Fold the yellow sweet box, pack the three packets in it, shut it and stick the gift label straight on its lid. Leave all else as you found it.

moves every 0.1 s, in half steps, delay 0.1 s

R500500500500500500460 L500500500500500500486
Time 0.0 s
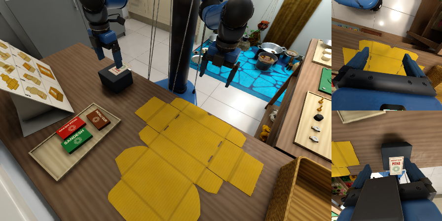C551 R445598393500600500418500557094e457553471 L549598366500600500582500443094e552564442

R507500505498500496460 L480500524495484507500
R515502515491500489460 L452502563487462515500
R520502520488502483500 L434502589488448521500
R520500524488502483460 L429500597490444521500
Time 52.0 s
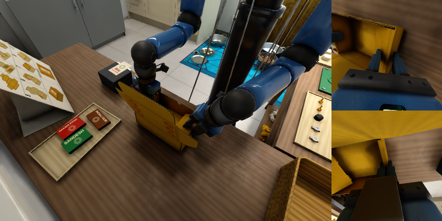C551 R484625358500600500421500561009e527571425 L524624327468592524572540444033e608570359

L503550495474500463500
L505544495475500467500
L505526493478500473500
L505510493482500476469
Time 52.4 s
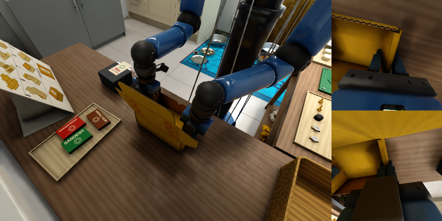C551 R484625358500600499421500561009e527571425 L524633327493600505579509439030e601570358

L511504492485500478500
L513502490487500482500
L513502490487500482500
L511502492487500482500
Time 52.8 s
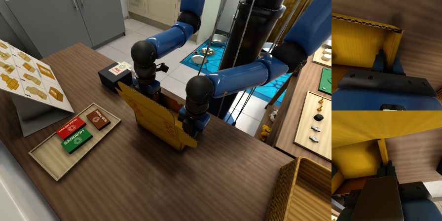C551 R484625358499600500421499561009e527571425 L526633325505600495579493439014e597569358

R502516500500500498500
hold
hold
L500500498500500500500
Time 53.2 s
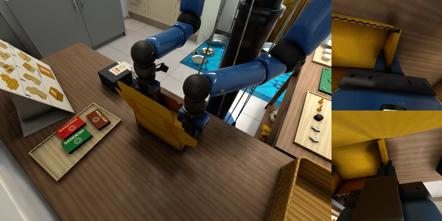C551 R484625358500600500421500561009e527571425 L526632325507599493579490439015e596568358

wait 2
L500502498
L500502498497500496510
L500502498497500496509
hold
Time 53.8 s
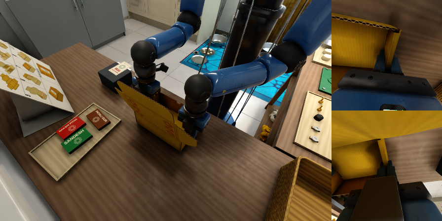C551 R484625358500600500421500561009e527571425 L526632325506600495579492439014e597569358

hold
L500500498
L500474498502500502500
L498446498512500512500
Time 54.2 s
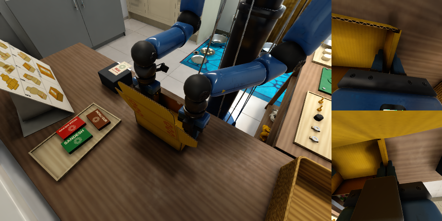C551 R484625358499600500421499561009e527571425 L526632325507600494579491439023e596569358

L498456500512502512500
L498482500
L498498498
L498502498500500500493
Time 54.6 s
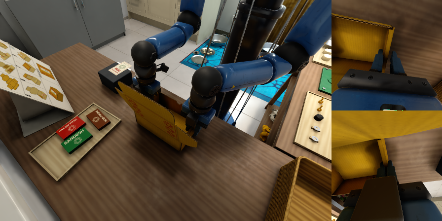C551 R484625358499600500421499561009e527571425 L526624325500600500579500438023e599569358

hold
hold
hold
L498500498500500500493
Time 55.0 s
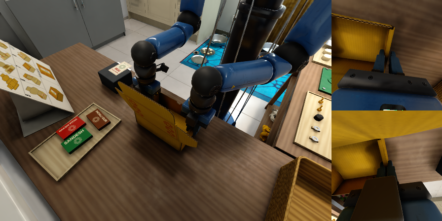C551 R484625358499600500421499561009e527571425 L526624325500600499579500438016e599569358

hold
L499500496500500500497
hold
L502502498500500500497
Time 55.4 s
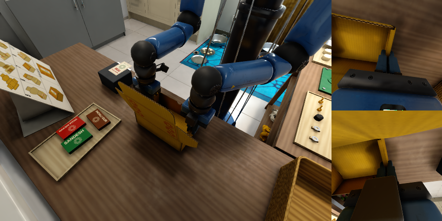C551 R484625358500600500421500561009e527571425 L526624325500600500579500438009e599569358

L500508498
L502518498
L502528498
L502536498502500498500
L502534498502500498504
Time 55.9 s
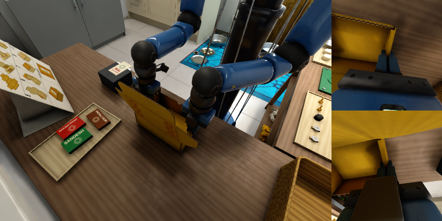C551 R484625358500600500421500561009e527571425 L526625325499600499579500438009e599569358

hold
L502522498
L502510498
L502506498
